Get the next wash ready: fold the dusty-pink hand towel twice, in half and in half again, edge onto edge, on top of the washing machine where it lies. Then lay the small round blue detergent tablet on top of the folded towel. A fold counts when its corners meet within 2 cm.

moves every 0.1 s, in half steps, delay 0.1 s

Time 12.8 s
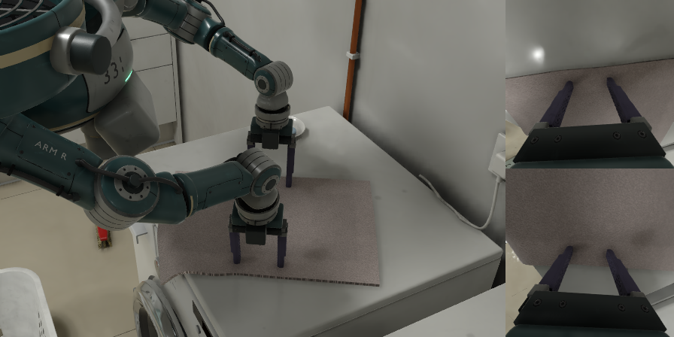C535 R504691445503598521599499489066e459618401 L510691503500600495599500489066e468615538

hold
R494506499500500500496 L494508501500500500496
hold
hold
L496506501500500502496
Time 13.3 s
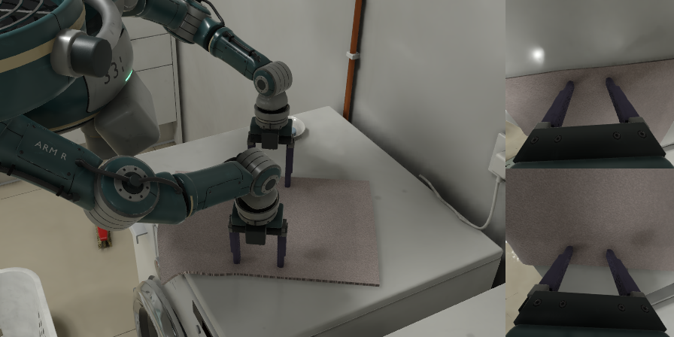C535 R504691445503598521599499489065e459618401 L510691503500600495599499490062e467615538

R496506499500500500496
L498506501500500500496
R498506500500500500496
L496506501500500500496
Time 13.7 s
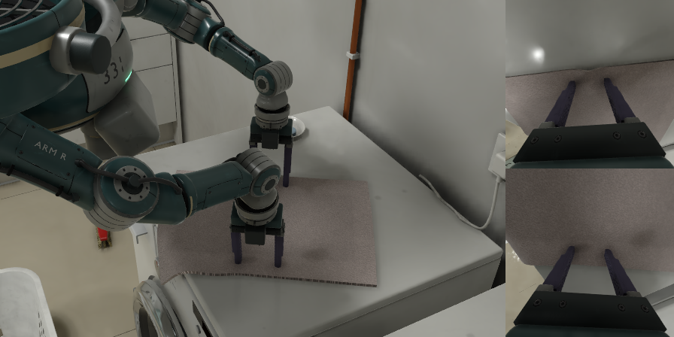C535 R504691445503598521599500489055e459618401 L510691503500600495599500490055e467615538

R498506500500500500496
L496506501500500500496
R496506499498500500496
L498506500500500500496
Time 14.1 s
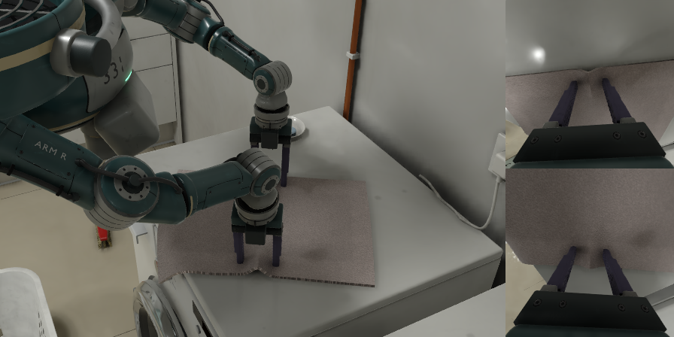C535 R504691445503598521599499489048e459618401 L510691503500600495599499490048e467615538

R496506499500500500496
L498506500502500500496
R499506498500500500496
L496506501500500500496
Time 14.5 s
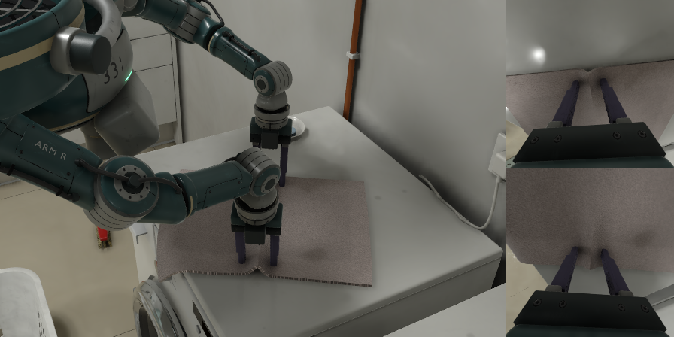C535 R504691445503598521599499489040e459618401 L510691503500600496599500490041e468615538

R499506498500500500496
L496506501500500502496
R497506497500500500496
L498508500500500500496
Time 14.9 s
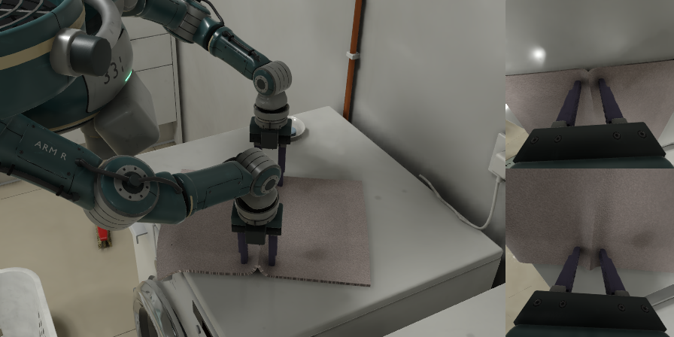C535 R504691445503598521599499490033e459618401 L510691503500600495599500490034e467615538

R497508497498500500496
L498506501500500500496
R497506497500500502496
L496506501502500500496
